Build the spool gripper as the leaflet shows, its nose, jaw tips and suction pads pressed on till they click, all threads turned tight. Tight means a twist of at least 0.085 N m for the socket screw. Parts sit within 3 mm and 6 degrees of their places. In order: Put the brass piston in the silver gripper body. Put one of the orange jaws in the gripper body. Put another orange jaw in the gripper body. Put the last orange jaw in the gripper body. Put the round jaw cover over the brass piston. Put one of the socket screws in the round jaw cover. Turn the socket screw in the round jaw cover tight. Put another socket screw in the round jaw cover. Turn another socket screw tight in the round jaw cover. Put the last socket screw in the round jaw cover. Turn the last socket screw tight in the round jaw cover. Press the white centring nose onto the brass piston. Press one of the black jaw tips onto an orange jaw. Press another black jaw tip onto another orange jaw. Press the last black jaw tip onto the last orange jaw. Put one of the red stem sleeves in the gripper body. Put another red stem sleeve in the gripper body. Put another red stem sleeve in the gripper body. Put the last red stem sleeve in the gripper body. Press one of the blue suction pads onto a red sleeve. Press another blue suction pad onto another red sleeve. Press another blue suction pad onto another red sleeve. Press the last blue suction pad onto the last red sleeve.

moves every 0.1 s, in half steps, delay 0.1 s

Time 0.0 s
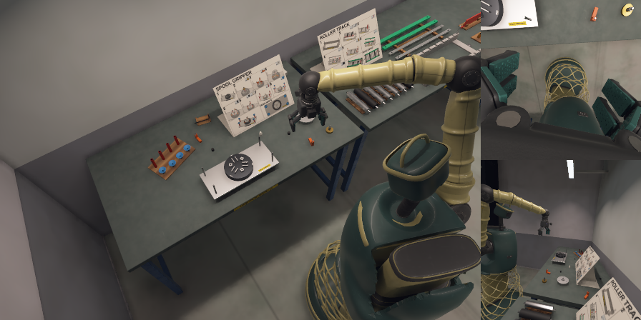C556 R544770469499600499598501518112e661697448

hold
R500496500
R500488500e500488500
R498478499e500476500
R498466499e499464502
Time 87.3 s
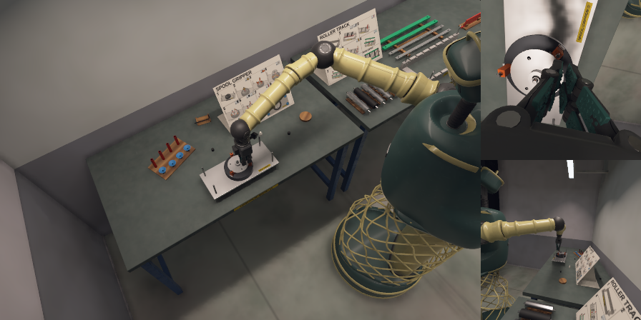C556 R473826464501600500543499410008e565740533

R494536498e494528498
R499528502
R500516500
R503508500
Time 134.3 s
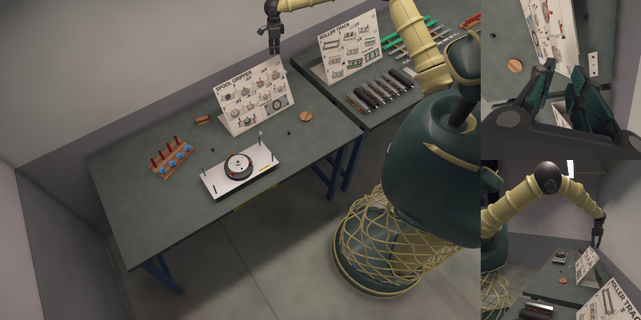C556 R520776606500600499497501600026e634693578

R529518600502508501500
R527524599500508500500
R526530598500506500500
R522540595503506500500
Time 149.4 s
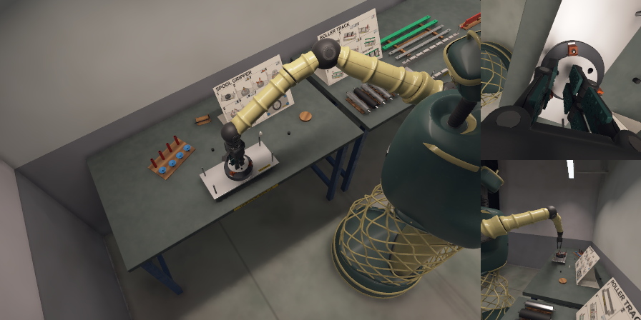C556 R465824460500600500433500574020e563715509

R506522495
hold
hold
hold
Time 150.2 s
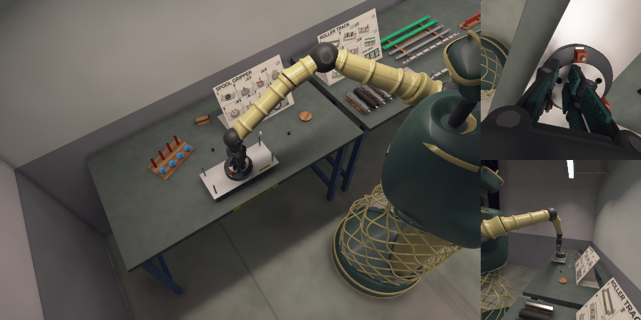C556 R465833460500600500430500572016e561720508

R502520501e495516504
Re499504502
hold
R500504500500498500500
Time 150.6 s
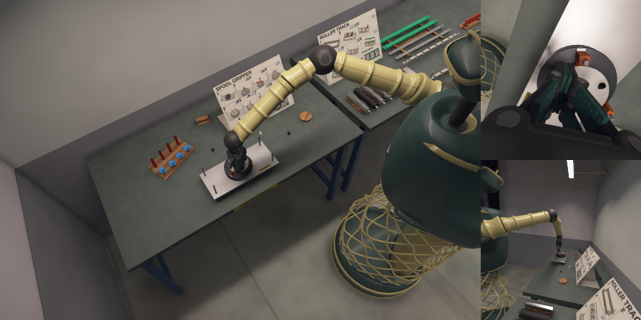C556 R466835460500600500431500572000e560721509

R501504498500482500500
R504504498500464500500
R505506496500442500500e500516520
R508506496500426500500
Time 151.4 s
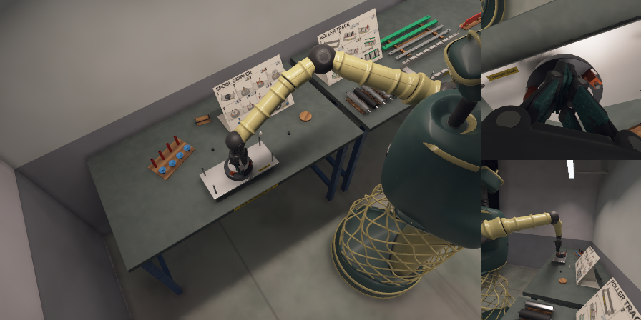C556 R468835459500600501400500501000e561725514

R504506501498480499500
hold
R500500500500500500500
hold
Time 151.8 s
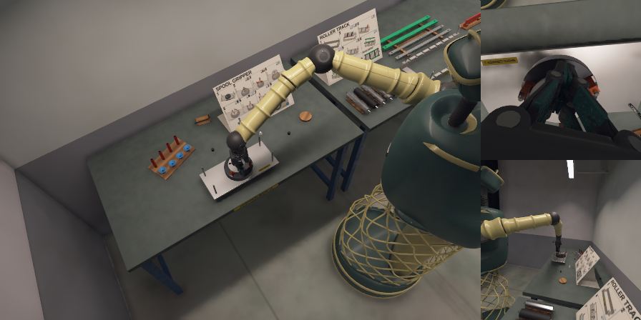C556 R468835459500600500401500485000e561727517

hold
R500500500
hold
R500500500500500500516
hold
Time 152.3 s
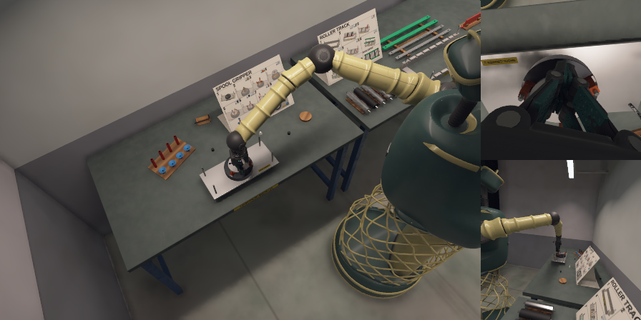C556 R468835459500600500401500485000e561727517

hold
R501500498
hold
R500498500
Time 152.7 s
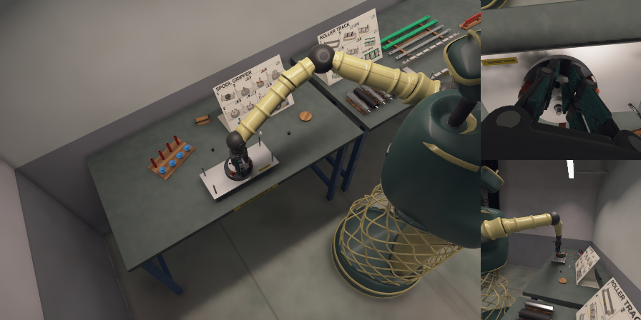C556 R468834459500600500401500485016e561727517

hold
R500500500500500500497
R503504500500498500500
R503508500500496500484
R503508500500496500500
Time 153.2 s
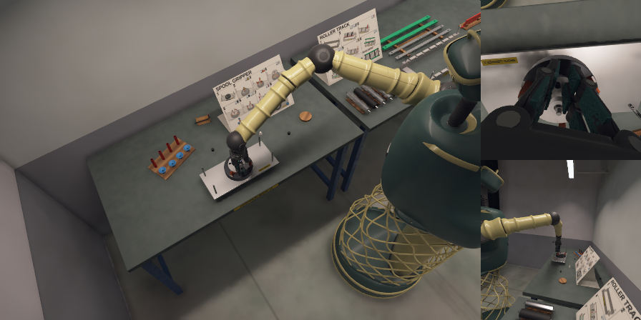C556 R469835459500600500401500484016e561727517

R502504501
hold
hold
hold
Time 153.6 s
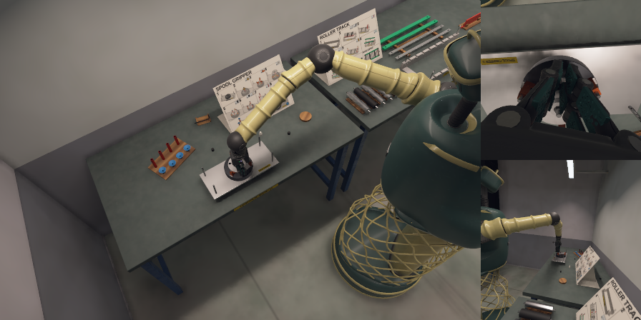C556 R469836459499600500402499483008e561727517

hold
R502502501501494498500
R503502500501484498500
R504502501500472500500
R506502502498460499500
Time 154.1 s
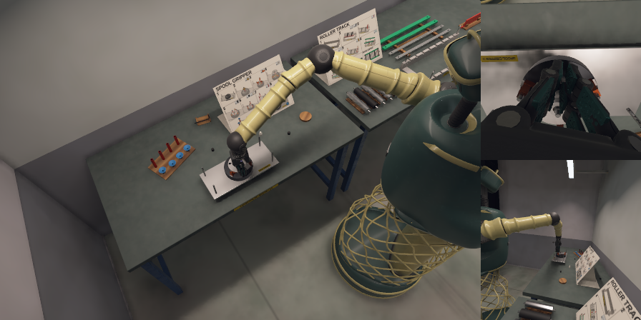C556 R469836459500600501403500475008e561728518

R506502502498454499500e501516518
R506502502501452498500
R505502504501458498500
R503502502500468500500
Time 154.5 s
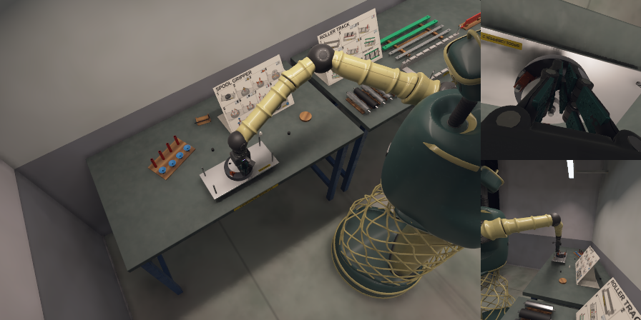C556 R470835459500600501417500445008e561730521

R502502501498480499500
hold
hold
R502502501500480500500e500510507
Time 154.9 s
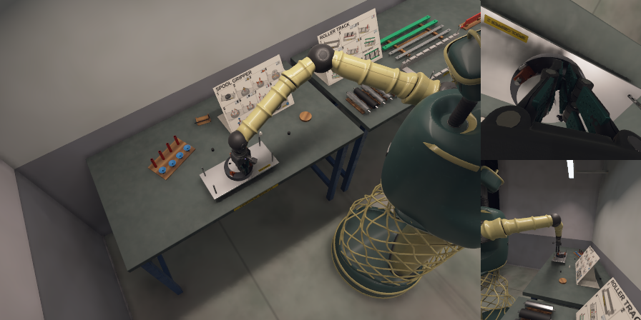C556 R470835460500600500423500436008e562730521

R505502504500458500500
R505502506500434500500e503518520
R506502509501416498500e502524521
R503500510501408498500e504524522
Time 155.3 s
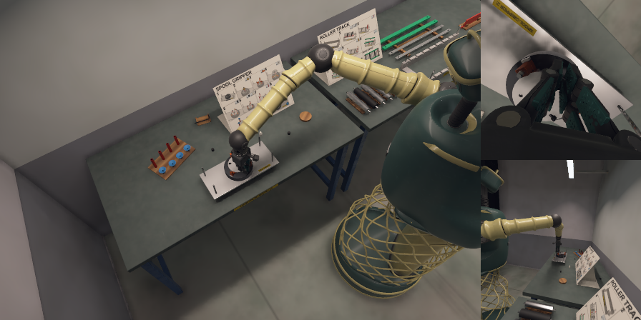C556 R471835461500600500452500412008e562733525

R503500510500410500500e504522522
R501500508498424499500e501520516
R501500506501446498500
R499500502501472498500
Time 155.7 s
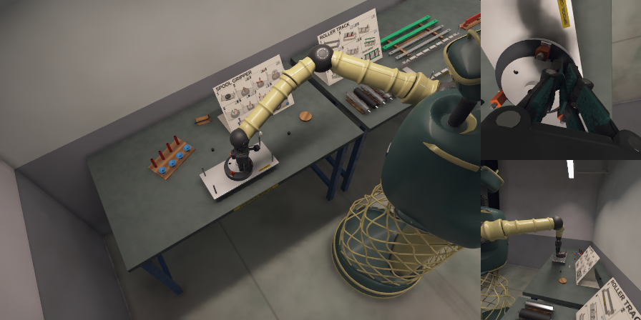C556 R472835463500600500510500400008e563737529

R500502500500490500500
hold
hold
R501500498500502500510
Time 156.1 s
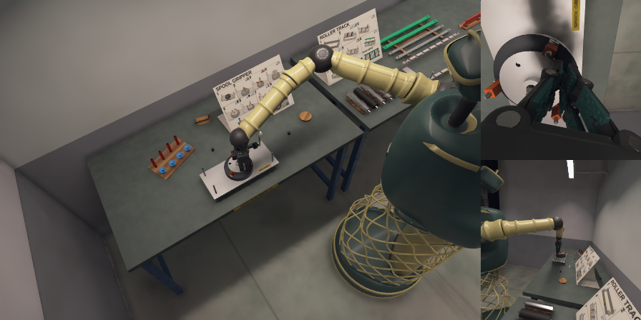C556 R472835463500600500518500402008e563737529

R501500498500502500508
hold
hold
R500494500
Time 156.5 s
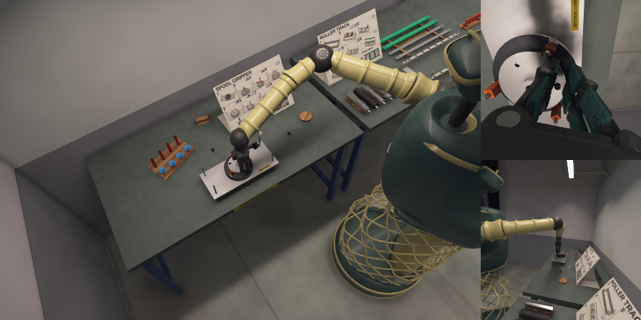C556 R472835463500600500517500402018e563737529

R500486500
R500476500
R500468500e505486504
R496460502500510500528e505486504
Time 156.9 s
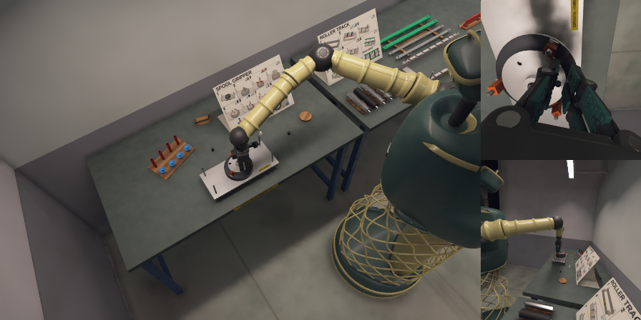C556 R472832463500600500517500401016e564734529

R493454507500528500500
R486458512500544500500
R482474519500554500500
R476492522500558500500e497494490
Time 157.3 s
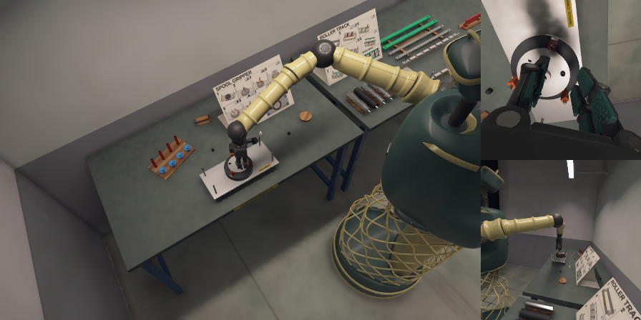C556 R469823465500600500493500400044e565729528

R475508524500558500500e494504491
R479522522500552500500e491514491
R484532518500534500500
R490538510500518500500
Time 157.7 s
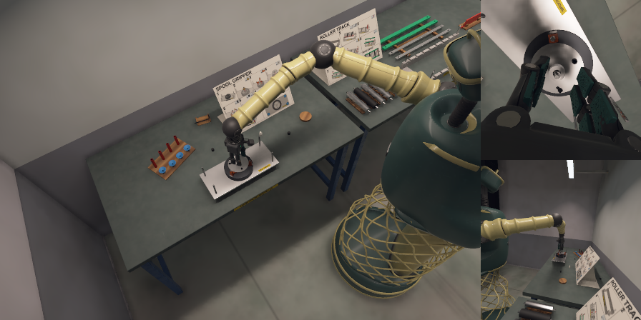C556 R465826470500600500455500411044e563732527

R495534504502508501500
R501526498
R501520498
R500514500500498500460
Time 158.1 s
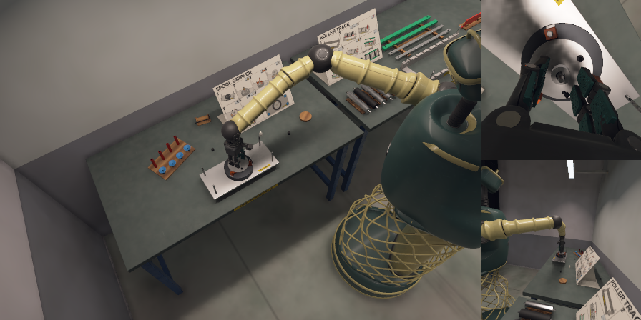C556 R464833471500600500450500414044e562735526

R500506500500500500460
R500500500499500502460
hold
R500498500500500500500
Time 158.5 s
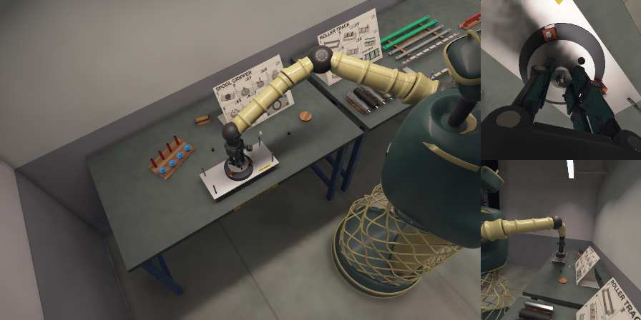C556 R464834471500600500450500413027e562735526

hold
hold
hold
hold
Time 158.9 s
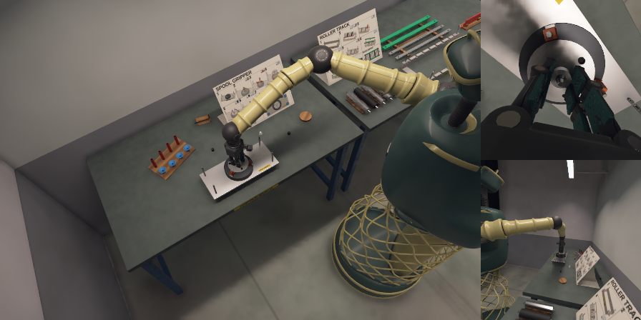C556 R464834471500600500450500413027e562735526

hold
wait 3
R500496500500494500500
R500496497500490500500
R500498497500488500500
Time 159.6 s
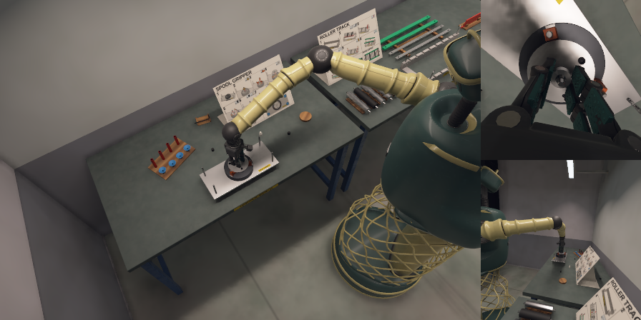C556 R464834471500600500453500412027e562735526

R500498497500488500500
hold
hold
R500498500500500500513
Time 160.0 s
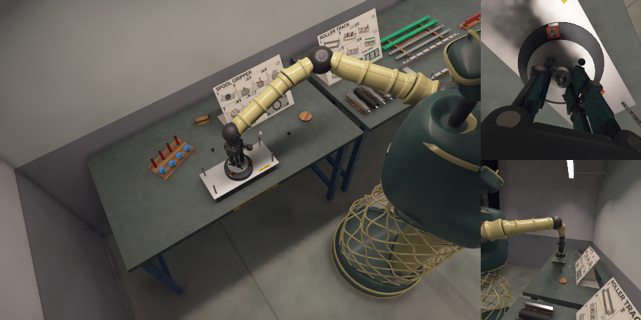C556 R463834471500600500458500409027e562736526

hold
hold
hold
R500498500
R500480500
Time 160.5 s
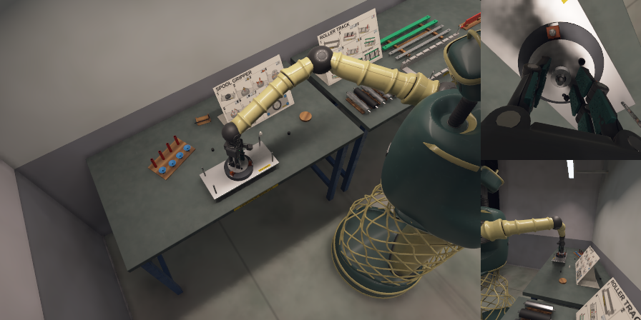C556 R463834471500600500458500409040e562735526

R501460498500498500500e507486507
R506450495500486500500
R511454491500472500478
R517466483500460500500
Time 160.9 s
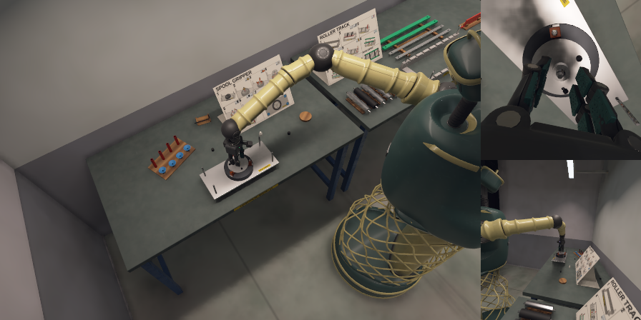C556 R464826470500600500465500406040e564731527

R525482476500452497500
R528500476500448497500
R524516478500452500500e502512511
R520530482500464500500e499520509
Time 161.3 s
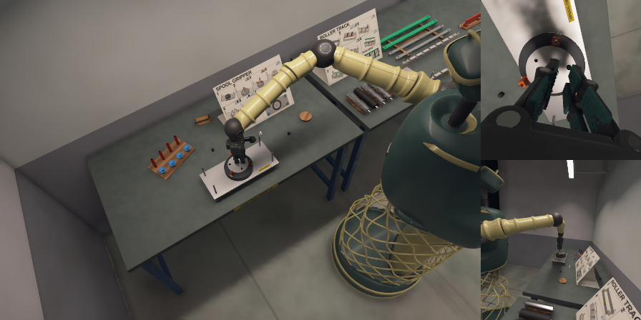C556 R469823465500600500500500400018e565731529

R514536488500480500500e496522505
R507538490500490500500
R504534495500496500497
R501524498
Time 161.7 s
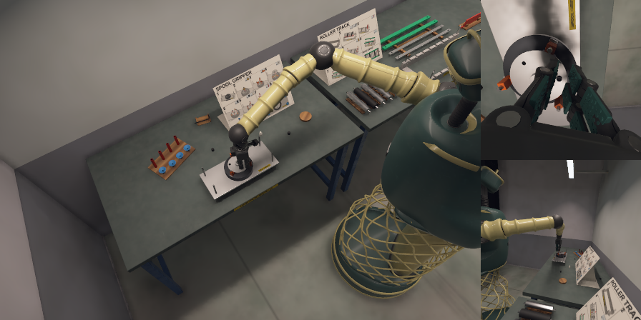C556 R472831463500600500514500401018e564735529

R500516500
R500514500
R500514500
hold
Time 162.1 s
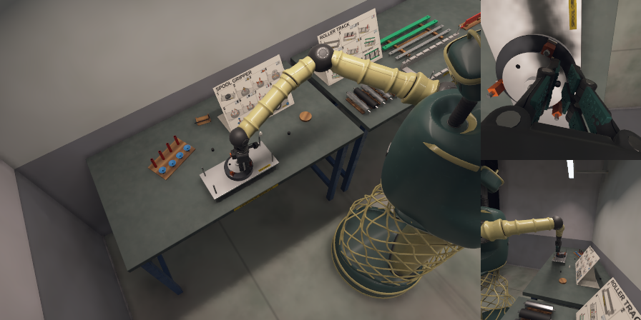C556 R472834463500600500514500401015e563736529

hold
hold
R501500498500526500485
R501500496500550500500e497496493
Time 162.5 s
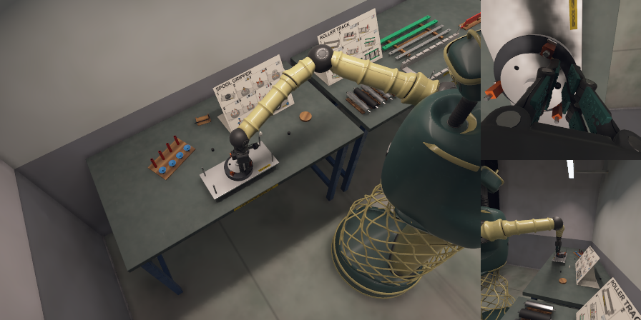C556 R472835463500600500512500401015e563736528

R499498492500560500500
R499500492499560502500
R497500493499558502500
R497498493500558500500e496488485
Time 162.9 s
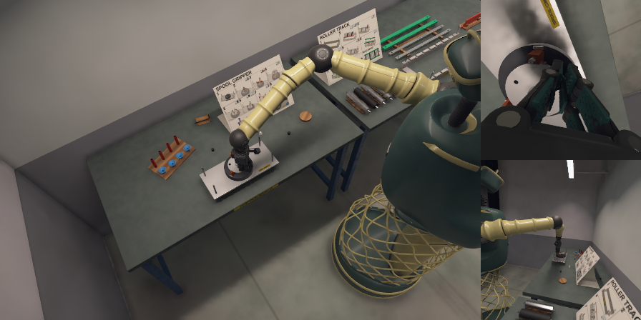C556 R472835461500600500468500405008e562733526

R497498493500558500500
R495498494500560500500
R495498494500560500500e496488482
R495500496502556501500e498492489
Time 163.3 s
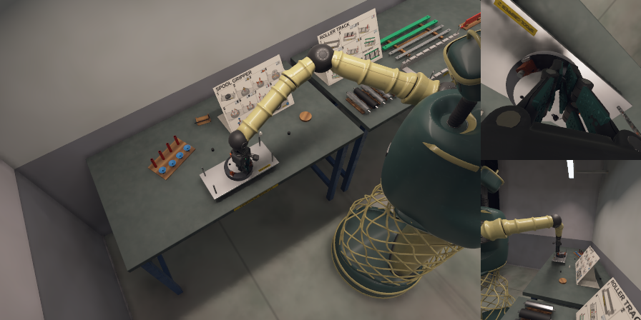C556 R471835460501600500430500428008e562731522

R497498498500542503500
R498498499499528502500
R502500501500496500500
hold
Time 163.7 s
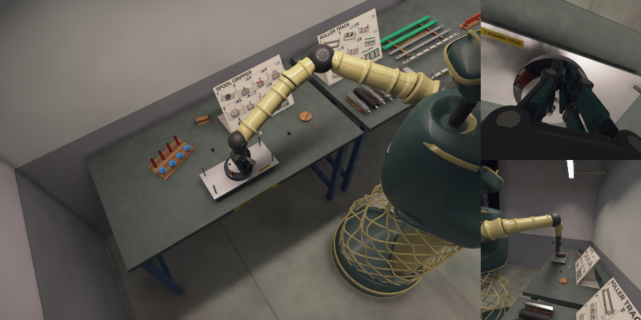C556 R470835459500600500414500449008e561730521

hold
hold
hold
R498500499500520500500
R497500498500546500500e497494488
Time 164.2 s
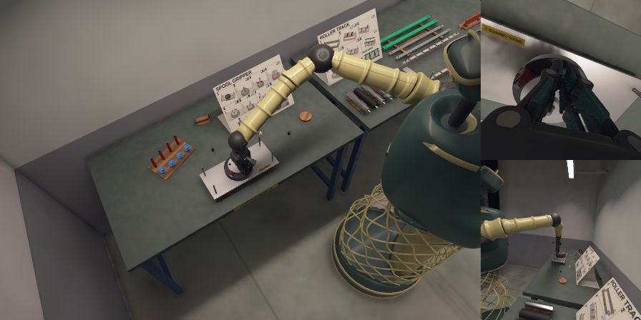C556 R470835459500600500416500445008e561730521

R492500497500574500500
R490500497500590500500e496484475
R491500499500582500500e496486478
R494500501500562500500e497486480
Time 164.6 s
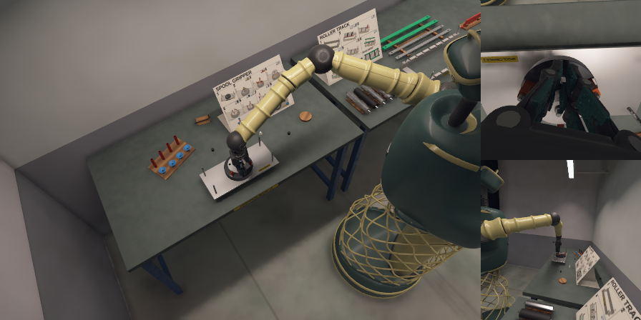C556 R468835459500600500400500497009e560727516

R497500500500534500500
hold
hold
R502500501500500500510
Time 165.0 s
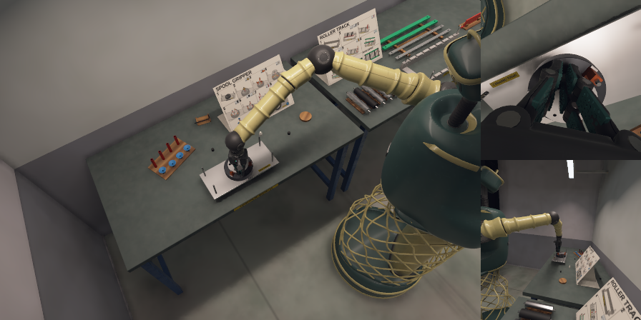C556 R467835459500600500402501518008e560726515

R502500501500500500507
hold
hold
R501498498
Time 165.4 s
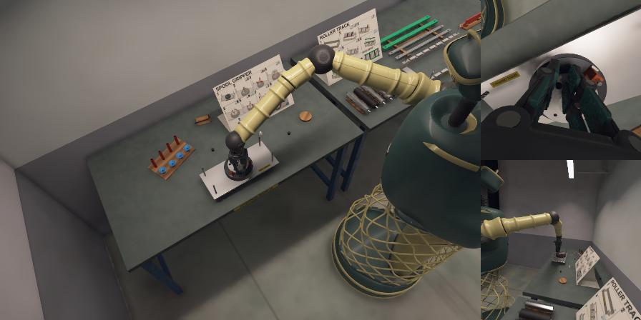C556 R468835459500600499402501518016e560726515

R501490498
R500480500
R500470500
R500464500500504500514e506484505
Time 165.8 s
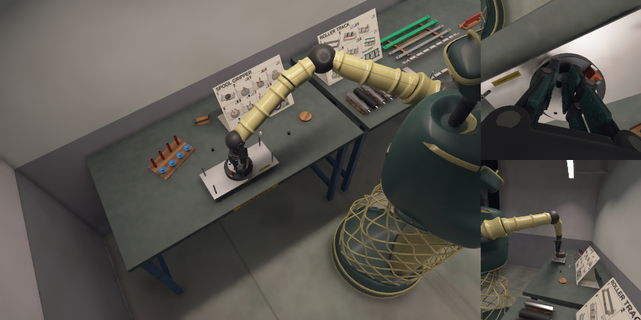C556 R468833459500600500402501518016e561723515

R495464504500520500500
R490468507500538500500
R487476508500550500500
R489486509500558500500
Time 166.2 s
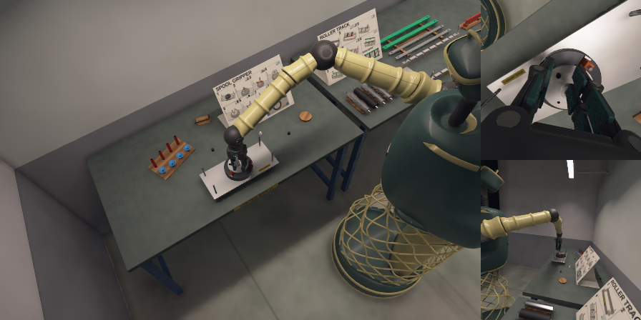C556 R466825460500600499407500537030e562719513

R487492511500560500500e499490484
R486494512502560501500e498494486
R485496511500560500500
R485498511500560500500
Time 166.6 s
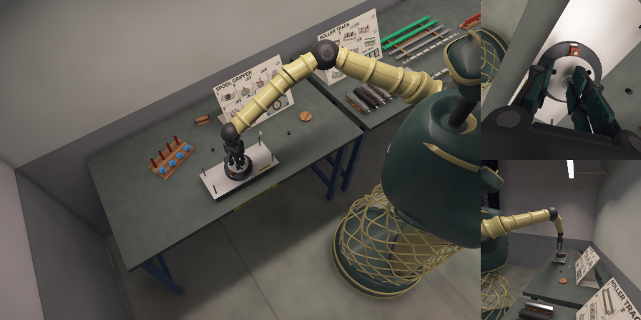C556 R463824462500600500433500574030e562717510

R485498511502562501500
R486500509502562501500
R486500512499560502500e498496486
R486502512499560502500e495502489
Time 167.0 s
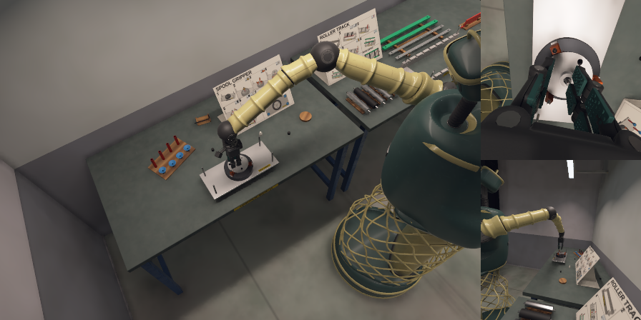C556 R460824465500600500473500596030e561716505

R486502512500560500500
R485504511500560500500
R485502511500560500500
R486502512502560501500
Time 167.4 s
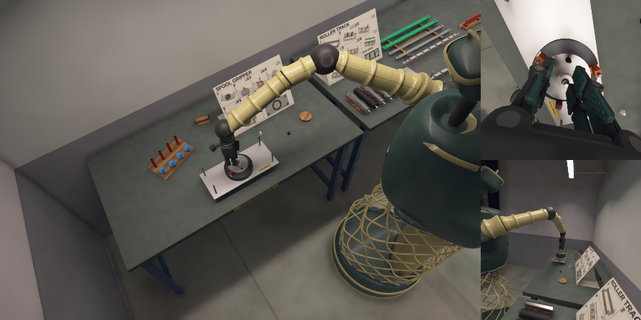C556 R457824468500600499519501598030e560716501

R486502512502558501500e496502482
R486504509499554502500
R481506513499536502500
R478508516500514500500
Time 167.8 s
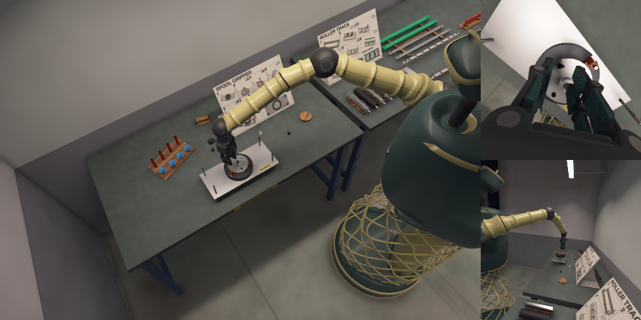C556 R453825470500600499557501582030e559718498

R485506514
hold
R500498500502500501500
R501498498
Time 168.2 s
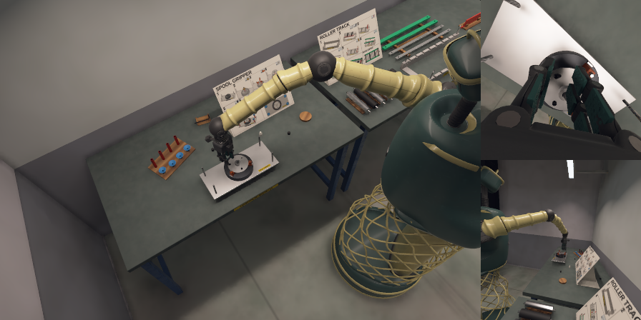C556 R451826472500600499559501581030e558720498

hold
hold
hold
hold
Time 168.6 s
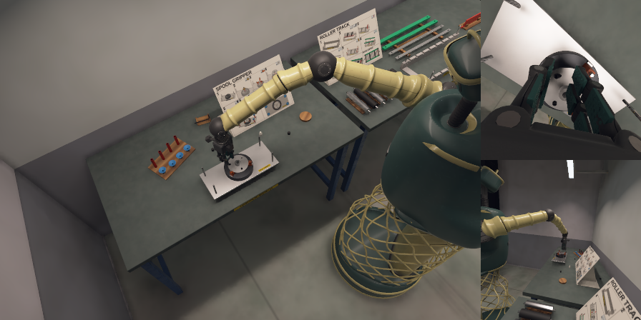C556 R451826472500600500559500581030e558720498

R500500500
hold
hold
hold
R503510500
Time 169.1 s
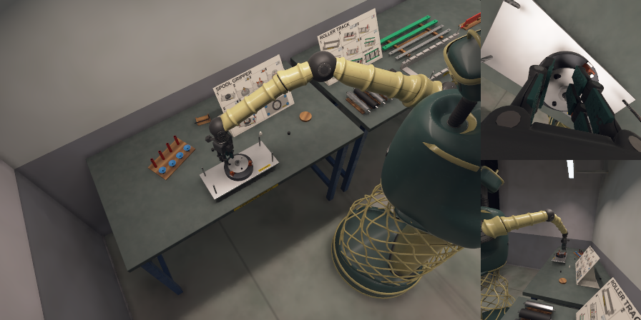C556 R451827472500600500559500581030e558720498

R504522501
R502530501
R500528500
R500526500
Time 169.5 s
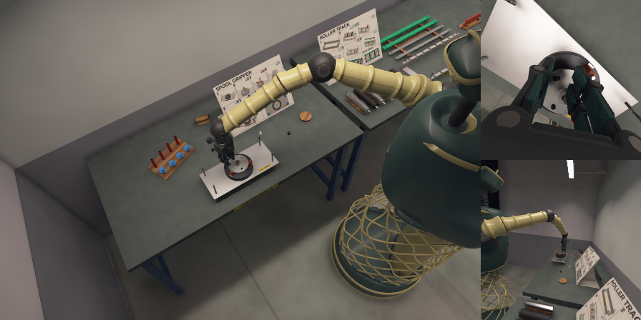C556 R451831473500600500559500581030e557723497

R502522501
R502514501
hold
hold
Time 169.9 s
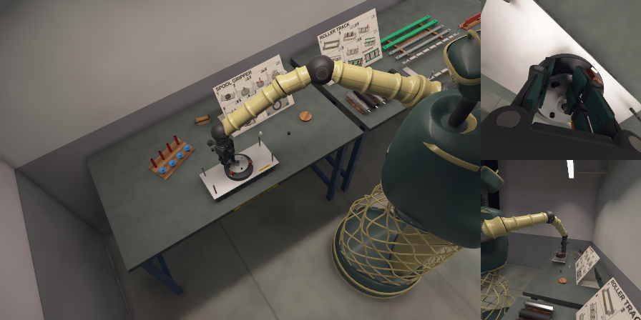C556 R451835473500600500559500581030e557724497

R501498498500500500492
hold
hold
R500500500
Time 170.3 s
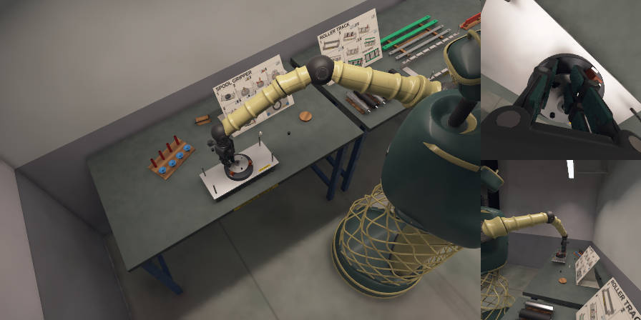C556 R451835473500600500559500581022e557724497

R500500500500500500495
R500498500
R500498500500500500496
R500496500
